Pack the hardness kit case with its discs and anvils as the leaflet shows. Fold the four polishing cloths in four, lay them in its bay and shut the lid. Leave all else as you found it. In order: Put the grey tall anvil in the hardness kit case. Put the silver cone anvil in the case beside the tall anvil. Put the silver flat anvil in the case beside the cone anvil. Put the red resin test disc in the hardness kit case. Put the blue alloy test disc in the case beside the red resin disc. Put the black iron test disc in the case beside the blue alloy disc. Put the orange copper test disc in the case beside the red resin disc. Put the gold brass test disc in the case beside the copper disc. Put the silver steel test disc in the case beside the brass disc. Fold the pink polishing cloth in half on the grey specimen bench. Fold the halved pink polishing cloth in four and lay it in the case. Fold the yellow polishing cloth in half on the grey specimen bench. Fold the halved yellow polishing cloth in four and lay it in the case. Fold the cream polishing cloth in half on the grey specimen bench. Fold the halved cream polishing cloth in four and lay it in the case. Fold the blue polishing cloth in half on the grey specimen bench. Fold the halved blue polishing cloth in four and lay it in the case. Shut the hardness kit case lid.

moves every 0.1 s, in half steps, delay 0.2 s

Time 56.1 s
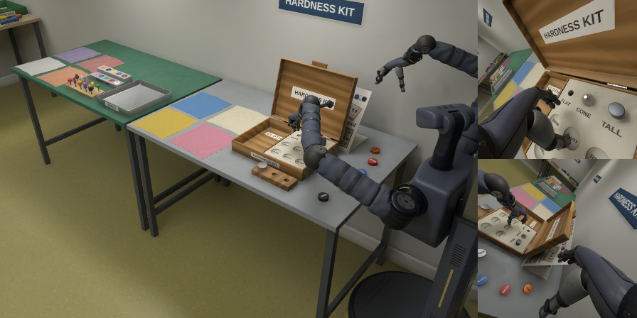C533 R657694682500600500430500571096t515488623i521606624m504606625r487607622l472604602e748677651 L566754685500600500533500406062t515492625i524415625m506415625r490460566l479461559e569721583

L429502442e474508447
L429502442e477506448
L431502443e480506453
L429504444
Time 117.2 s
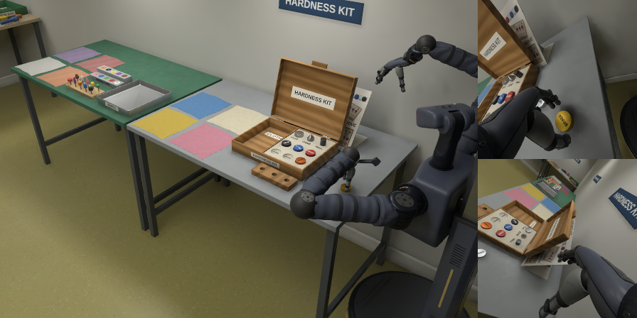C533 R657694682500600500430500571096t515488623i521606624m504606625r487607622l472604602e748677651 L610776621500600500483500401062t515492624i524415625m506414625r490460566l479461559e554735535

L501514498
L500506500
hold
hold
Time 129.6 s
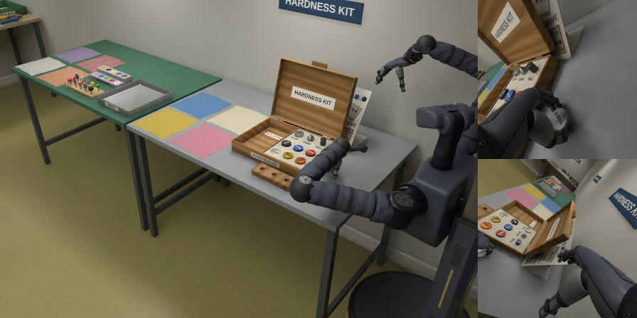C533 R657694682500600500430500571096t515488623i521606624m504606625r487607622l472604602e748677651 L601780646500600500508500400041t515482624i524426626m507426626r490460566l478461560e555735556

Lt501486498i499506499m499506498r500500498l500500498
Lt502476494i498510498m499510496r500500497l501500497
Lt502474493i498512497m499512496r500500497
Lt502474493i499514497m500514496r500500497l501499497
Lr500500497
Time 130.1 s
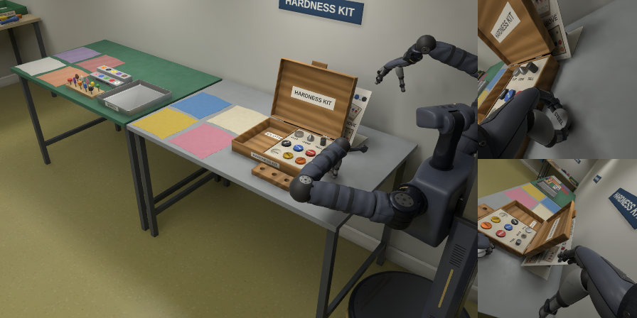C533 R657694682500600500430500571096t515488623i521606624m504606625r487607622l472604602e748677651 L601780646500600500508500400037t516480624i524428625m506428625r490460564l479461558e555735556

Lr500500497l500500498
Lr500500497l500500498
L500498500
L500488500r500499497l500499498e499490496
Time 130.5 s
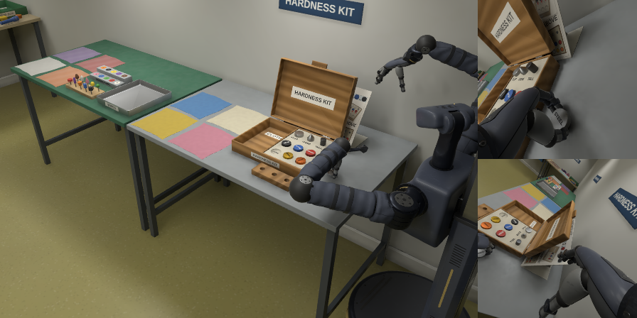C533 R657694682500600500430500571096t515488623i521606624m504606625r487607622l472604602e748677651 L601780646500600500508500400036t516479624i525429625m506428626r490460560l479460555e555735556

L500472500e503478497
L500454500
L500438500r500499499l500499499
L495426503
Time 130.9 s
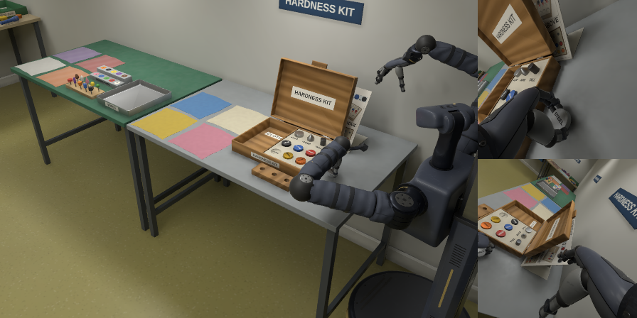C533 R657694682500600500430500571096t515488623i521606624m504606625r487607622l472604602e748677651 L601777646500600500508500400036t516480624i525429625m506428626r490459557l478459552e556732556

L486426506
L466438515500504500500r499499499l500500499
L449454525500506500500
L435476529500506500500
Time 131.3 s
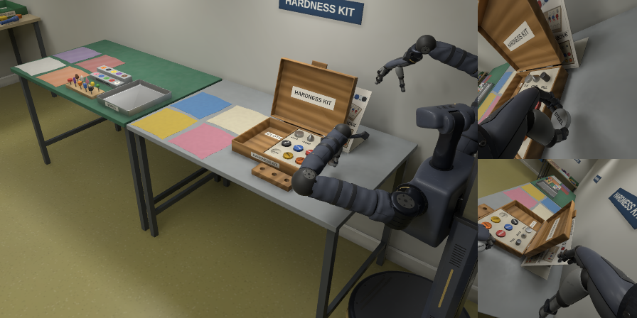C533 R657694682500600500430500571096t515488623i521606624m504606625r487607622l472604602e748677650 L599763647500600500508500400036t516480624i525429625m506428626r490458557l478458551e557726555

L431492532500506500500e499506504
L428498534500506500500
L428498534500506500500
L428500534500506500500
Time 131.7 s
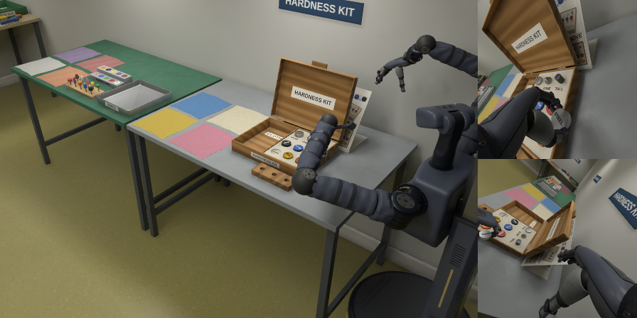C533 R657694682500600500430500571096t515488623i521606624m504606625r487607622l472604602e748677650 L586757653500600500503500400036t516480624i525429625m506428626r490458556l478458551e557727556

L428498534502506501500
L428498534502506501500
L428498534502504501500
L428498534500506500500e510502536
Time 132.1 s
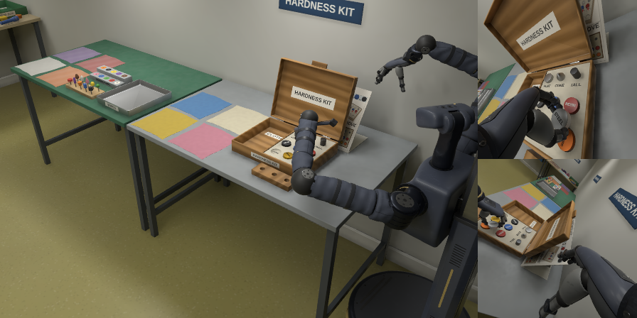C533 R657694682500600500430500571096t515488623i521606624m504606625r487607622l472604602e748677650 L568757661500600500498500400036t516480624i525429625m506428626r490458556l478458551e557731562

L428498534499506502500e514498539
L428496534501506502500e516500546
L431500532502506501500e520504554
L443514525500504500500e519508543
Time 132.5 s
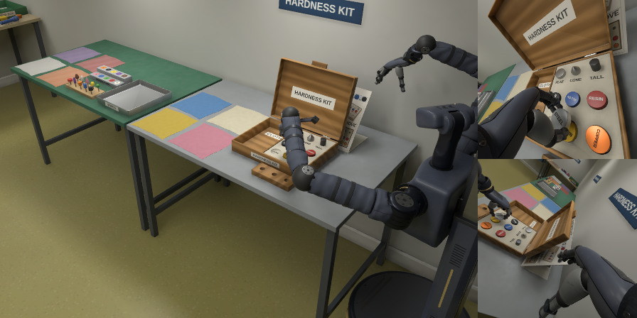C533 R657694682500600500430500571096t515488623i521606624m504606625r487607622l472604602e748677651 L552757668500600500494500400036t516480624i525429625m506428626r490458556l478458551e560731571

L459526520
L478528510
L493526502
L498514499
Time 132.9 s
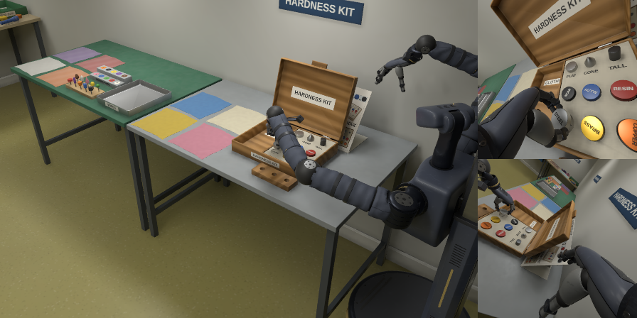C533 R657694682500600500430500571096t515488623i521606624m504606625r487607622l472604602e748677651 L542760673501600500491500400036t515480624i525429625m506428626r490458556l478458551e563733578

hold
L501498498
hold
hold
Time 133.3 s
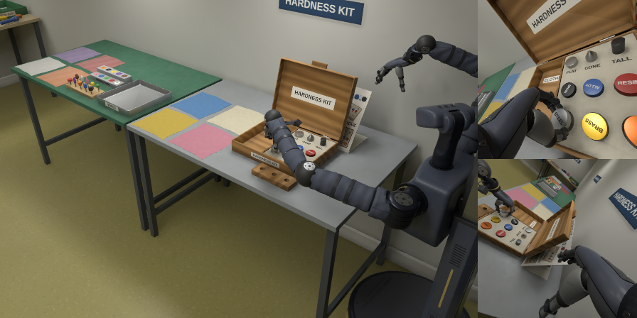C533 R657694682500600500430500571096t515488623i521606624m504606625r487607622l472604602e748677651 L540764674500600500491500400036t515480624i525429625m506428626r490458556l478458551e562735578

L500500500500502500500
L500502500
L502504501
L501506498
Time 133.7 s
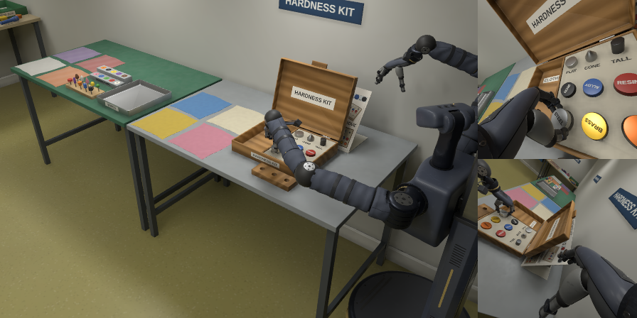C533 R657694682500600500430500571096t515488623i521606624m504606625r487607622l472604602e748677651 L540764673500600500491500400036t515480624i525429625m506428626r490458556l478458551e562735578

L501508498
L500508500
L500506500
hold
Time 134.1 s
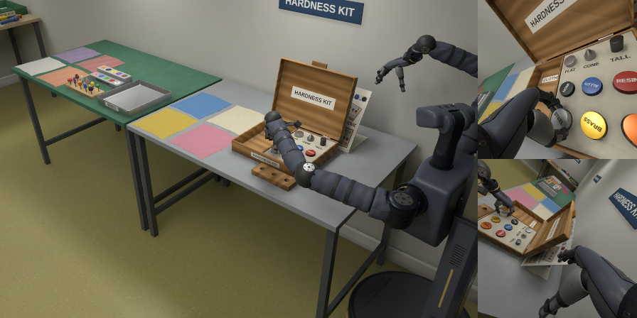C533 R657694682500600500430500571096t515488623i521606624m504606625r487607622l472604602e748677651 L540765673500600500490500400036t515480624i525429625m506428626r490458556l478458551e562736578

L500500500
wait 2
L502498499
hold
Li497514497r500499500
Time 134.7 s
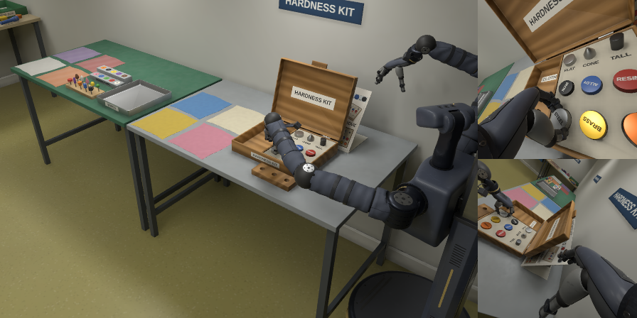C533 R657694682500600500430500571096t515488623i521606624m504606625r487607622l472604602e748677651 L540767674500600500490500400036t515480624i525429625m506428626r490458556l478458551e562736578

Lt501480495i498510498m500510497
Lt500493499i499504499m500503499
Lt500501500i501499500m500499500r500501500
Lt500502500i501498500m500498500
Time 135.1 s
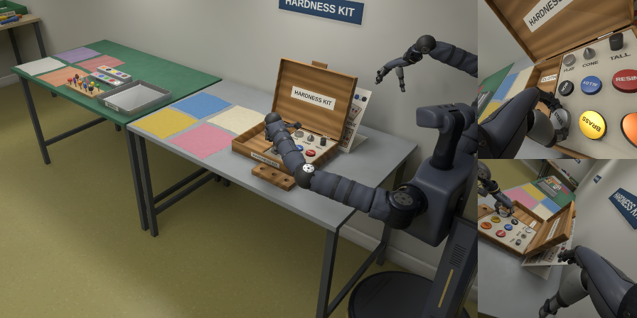C533 R657694682500600500430500571096t515488623i521606624m504606625r487607622l472604602e748677651 L541767673500600500490500400036t515480624i524429626m506428626r490457556l478458551e562736578

Lt500503500i500497500m500497500
L500500500t500503500i500496500m500496500
Lt500506500i499492500m500492500r500501504l501501503
Lm500494500l500501503
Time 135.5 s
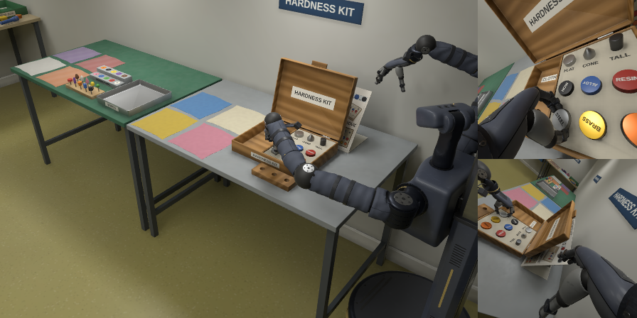C533 R657694682500600500430500571096t515488623i521606624m504606625r487607622l472604602e748677651 L541766673500600500490500400043t515483625i525426626m506425626r490458556l478458551e562736578

L500500500t500503500r500501507l501502506
Ll500501503
Lr500500504
Lr500500502l500500502
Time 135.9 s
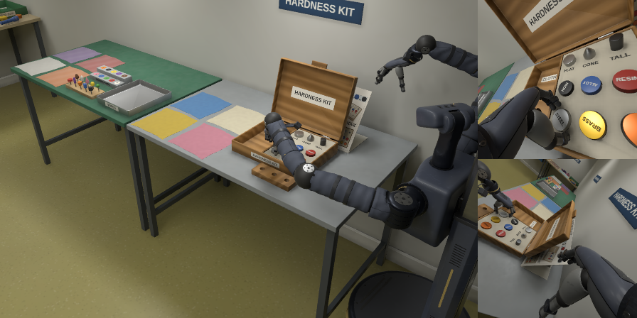C533 R657694682500600500430500571096t515488623i521606624m504606625r487607622l472604602e748677651 L541767673500600500490500400054t515488625i524419626m506419626r490459561l478460554e562736578

Lr500500502
hold
Lr500500501l501500502
L500498500t500501500i500499500m500499500
L500486500
L500470500
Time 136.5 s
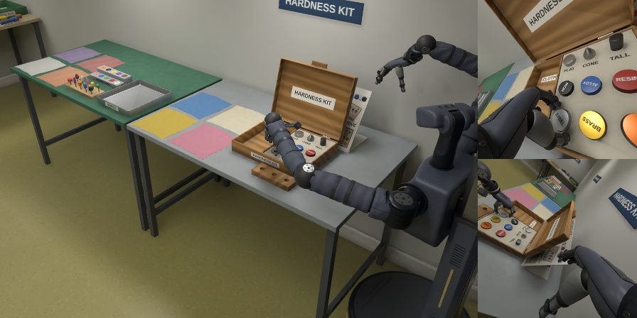C533 R657694682500600500430500571096t515488623i521606624m504606625r487607622l472604602e748677651 L541767673500600500490500400055t515488625i524419626m506418626r490460566l478461558e562736578

L502450499
L505436495500498500500
L513432483500494500500
L523436471500488500500e492464462
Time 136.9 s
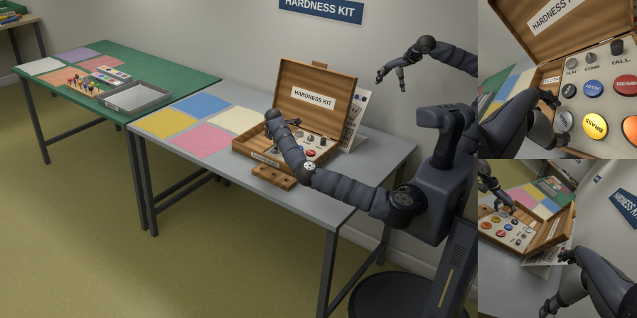C533 R657694682500600500430500571096t515488623i521606624m504606625r487607622l472604602e748677651 L541758673500600500490500400056t515489625i524418626m506418626r490460566l479461559e563732579

L533440457500482500500e485464442
L540444447500478500500e484468433
L544448442500476500500e486470434
L546450442500476500500e490472439
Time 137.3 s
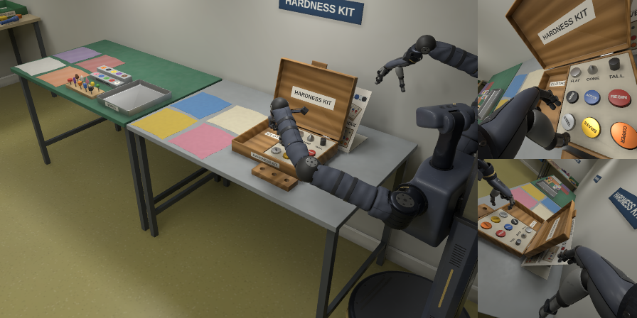C533 R657694682500600500430500571096t515488623i521606624m504606625r487607622l472604602e748677651 L545746668500600500499500400056t515489625i524418626m506418626r490460566l479461559e562726572

L548450443500476500500e496468447
L546450442498476499500e502468451
L545448444499478498500e506466458
L545448444499478498500
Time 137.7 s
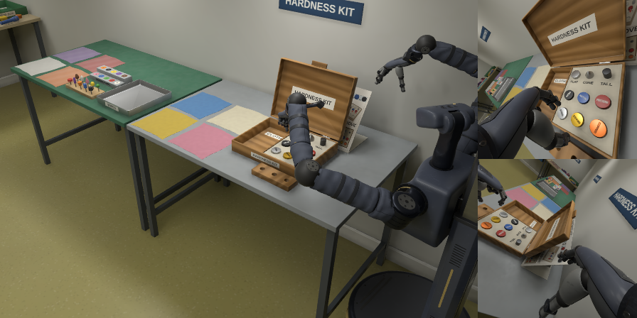C533 R657694682500600500430500571096t515488623i521606624m504606625r487607622l472604602e748677651 L555735655499600501517501401056t515489625i524418626m506418626r490460566l479461559e560719558

L546448442498476499500
L545450444500476500500
L542452448500478500500
L536458454498482499500
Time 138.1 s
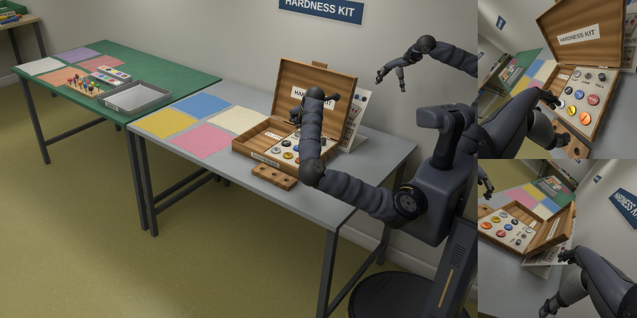C533 R657694682500600500430500571096t515488623i521606624m504606625r487607622l472604602e748677651 L565724643500600500534500406056t515489625i524418626m506418626r490460566l479461559e561712549

L526468466498486499500
L519480476500490500500
L510490488
L503496497e505492495
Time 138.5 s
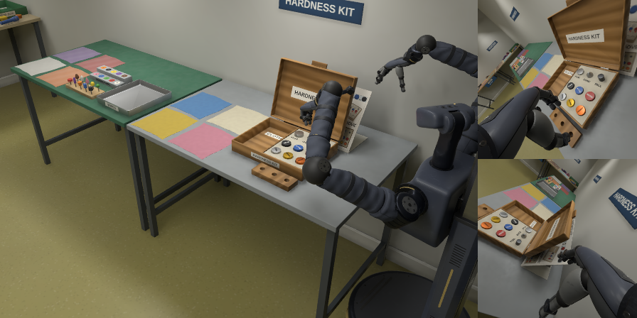C533 R658694682500600500430500571096t515488623i521606624m504606625r487607622l472604602e748677651 L573715633500600500547500412056t515489625i524418626m506418626r490460566l479461559e564707544

hold
hold
hold
B500500503
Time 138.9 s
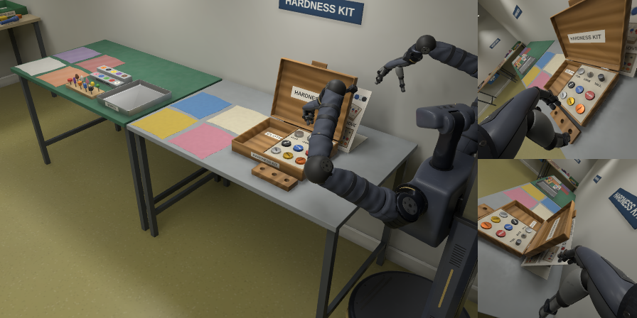C533 R657694682500600500430500571096t515488623i521606624m504606625r487607622l472604602e748677650 L575714631500600500549500413056t515489625i524418626m506418626r490460566l479461559e565705543

B500500509
B500500516
B500500522
R498500499 L499500498 B500500528
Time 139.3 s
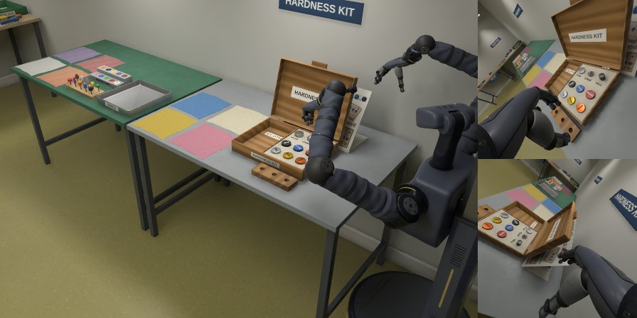C533 R656694682500600500429500570096t515488623i521606624m504606625r487607622l472604602e747677651 L574714630500600500551500414056t515489625i524418626m506418626r490460566l479461559e565705542

B500500535
B500500540
L499500498 B500500545
R499500498 B500500551
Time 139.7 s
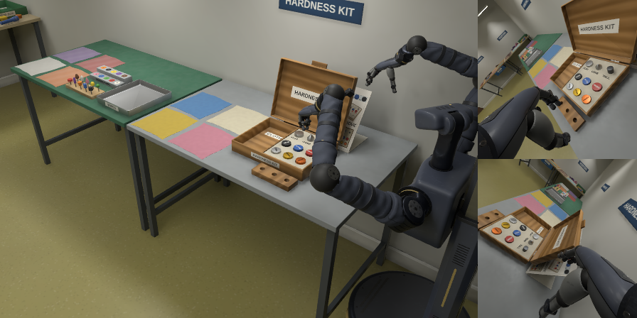C533 R644694677500600500421500562096t515488623i521606624m504606625r487607622l472604602e737677657 L568714617500600500560500420056t515489625i524418626m506418626r490460566l479461559e569705528

B500500556
B500500560
B500500564
B500500569
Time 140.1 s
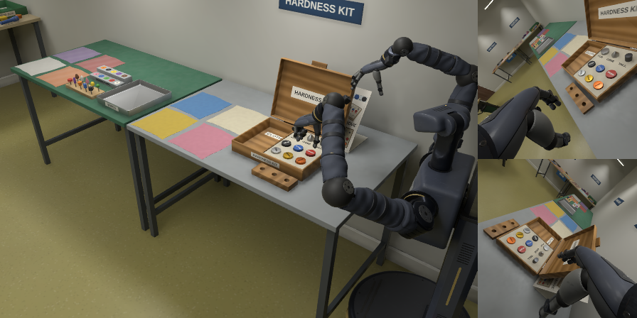C533 R628694670500600500413500550096t515488623i521606624m504606625r487607622l472604602e726677662 L562714599500600500570500429056t515489625i524418626m506418626r490460566l479461559e575705514

L501500498 B500500573
B500500576
B500500578
L500498500500498500500 B500500580
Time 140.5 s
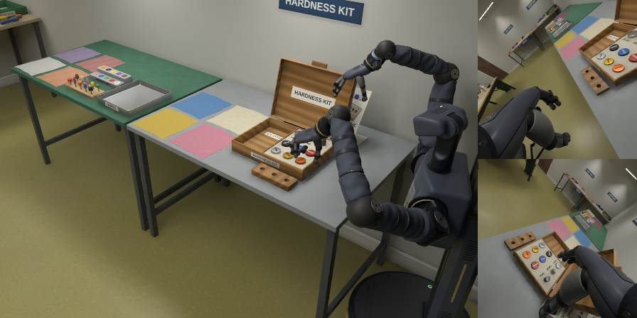C533 R608694655500600500405500531096t515488623i521606624m504606625r487607622l472604602e706677668 L559714571500600500584500446056t515489625i524418626m506418626r490460566l479461559e589705491

B500500582
L502500501 B500500584
B500500585
R501498498 L501500498 B500500585
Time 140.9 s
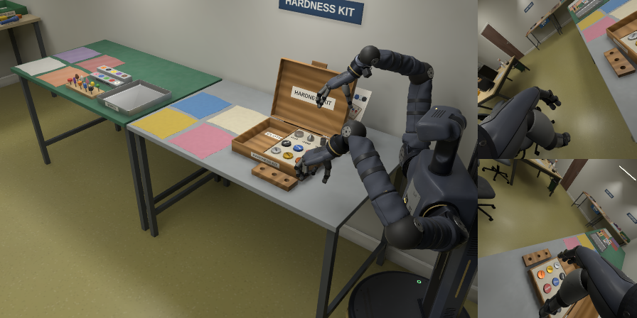C533 R588694630500600500400500503096t515488623i521606624m504606625r487607622l472604602e675677669 L563714536500600500596500472056t515489625i524418626m506418626r490460566l479461559e617705465

B500500585
R500500500 B500500584
B500500583
B500500582
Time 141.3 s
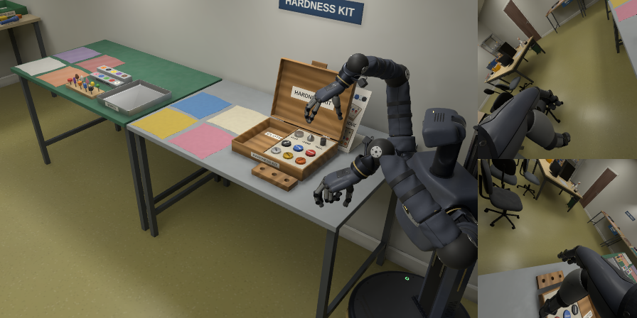C533 R577694605500600500402500481096t515488623i521606624m504606625r487607622l472604602e656677665 L574714508500600500600500494056t515489625i524418626m506418626r490460566l479461559e638705453

B500500580
B500500578
B500500574
B500500571
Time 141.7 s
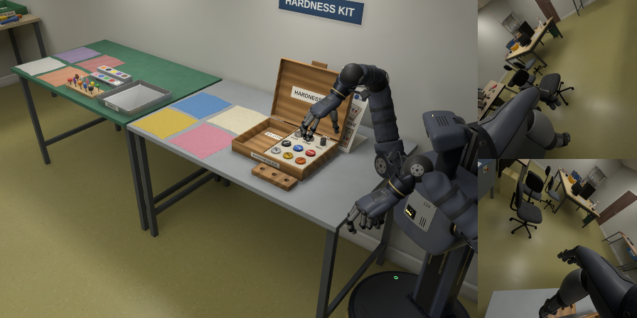C533 R571694577500600500410500457096t515488623i521606624m504606625r487607622l472604602e633677654 L592714482500600500598500519056t515489625i524418626m506418626r490460566l479461559e669705444

B500500567
L499500502 B500500563
B500500558
B500500553
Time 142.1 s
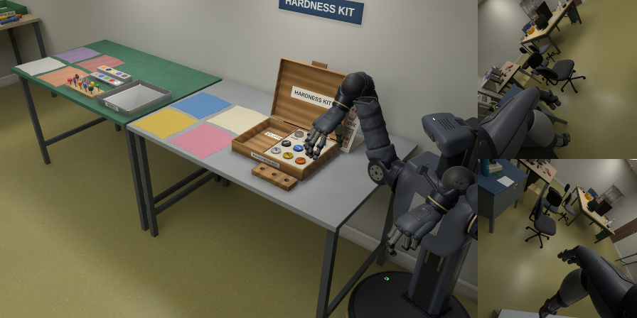C533 R572694552500600500421500439096t515488623i521606624m504606625r487607622l472604602e616677640 L613714464500600500592500539056t515489625i524418626m506418626r490460566l479461559e696705443

R499500502 B500500548
B500500543
L499498502 B500500538
R499500502 B500500532
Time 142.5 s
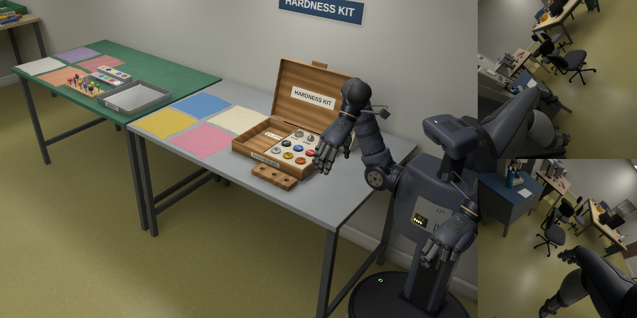C533 R577694532500600500432500426096t515488623i521606624m504606625r487607622l472604602e604677624 L632714453500600500584500554056t515489625i524418626m506418626r490460566l479461559e721705447

B500500525
B500500518
R499500502 L498500501500502500500 B500500512
B500500507
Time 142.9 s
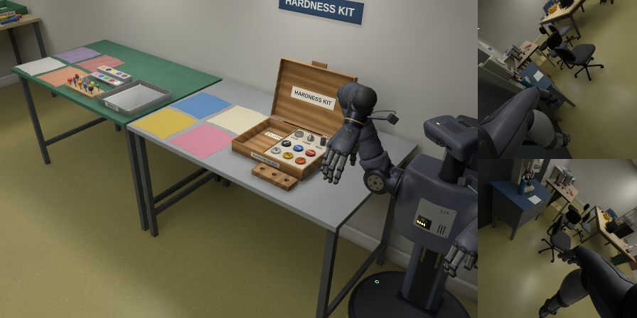C533 R580694524500600500438500421096t515488623i521606624m504606625r487607622l472604602e600677619 L641714449500600500580500560056t515489625i524418626m506418626r490460566l479461559e729705450

R499500502
hold
hold
hold
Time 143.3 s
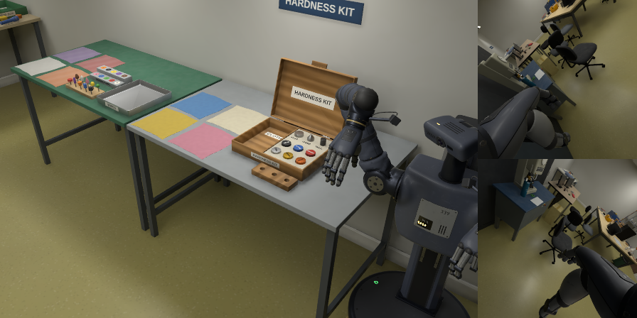C533 R581694523500600500440500420096t515488623i521606624m504606625r487607622l472604602e599677617 L643714448500600500579500561056t515489625i524418626m506418626r490460566l479461559e732705451

B502500500
B511500500
B526500500
B537500500
B537500500
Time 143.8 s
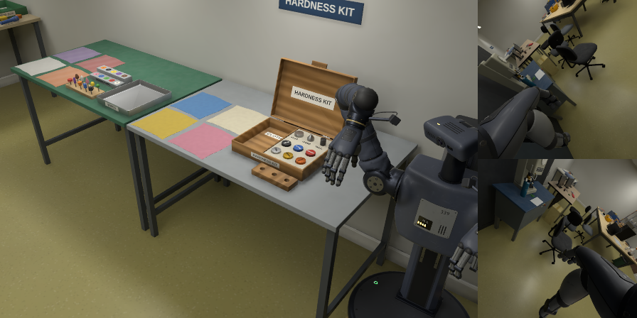C533 R580694522500600500440500420096t515488623i521606624m504606625r487607622l472604602e598677615 L643713447499600499579501561056t515489625i524418626m506418626r490460566l479461559e731705449

B527500500
hold
hold
B499500500
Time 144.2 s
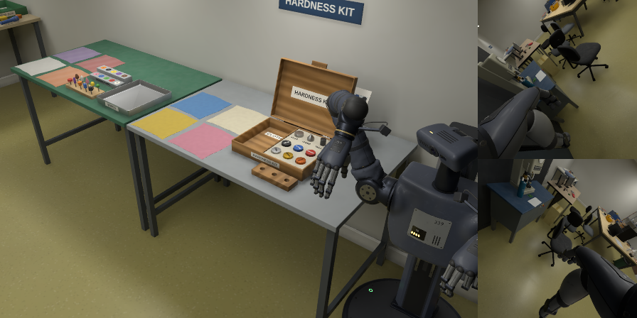C533 R570695508500600501440501420096t515488623i521606624m504606625r487607622l472604602e589677604 L632715434500600500579500561056t515489625i524418626m506418626r490460566l479461559e722705438

B502500500
B504500500
B505500500
B505500500
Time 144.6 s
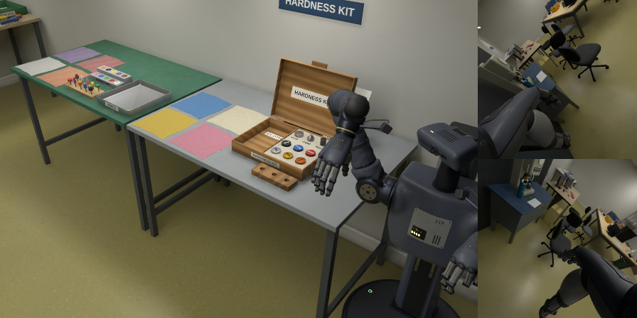C533 R571694510500600500440500420096t515488623i521606624m504606625r487607622l472604602e589677603 L633713435499600499579501561056t515489625i524418626m506418626r490460566l479461559e722705438

B506500500
B507500500
B507500500
B508500500
